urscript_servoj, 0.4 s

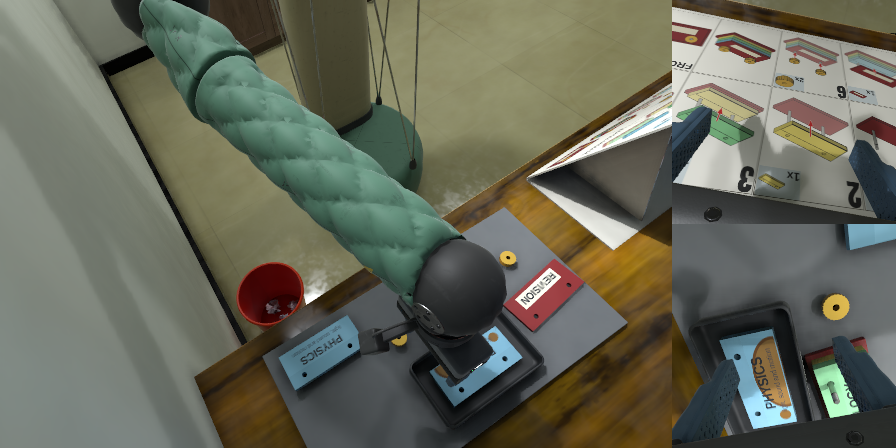R joints 45 31 -47 56 50 -81 -77, 923 -402 85, 0 0 -100, -100 -2 0, 75. L joints 47 35 -55 93 56 -97 45, 806 193 246, 0 0 -100, 0 100 0, 110. Torso joints 930. Base. Camera 1019 -543 654, -51 20 -84, 50 86 -10
servoj([0.7909, 0.5335, -0.8195, 0.9860, 0.8758, -1.4103, -1.3390]) # right
rq_move(81) # right
servoj([0.8170, 0.6058, -0.9605, 1.6262, 0.9687, -1.6954, 0.7893]) # left
rq_move(0) # left
set_torso([0.930])
set_base([0.000, 0.000, 0.0000])

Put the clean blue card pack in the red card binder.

servoj([0.6921, 0.6646, -0.7757, 1.0871, 0.9220, -1.3873, -1.3830]) # right
servoj([0.8174, 0.6049, -0.9610, 1.6240, 0.9684, -1.6951, 0.7885]) # left
set_base([0.000, 0.000, -0.0003])
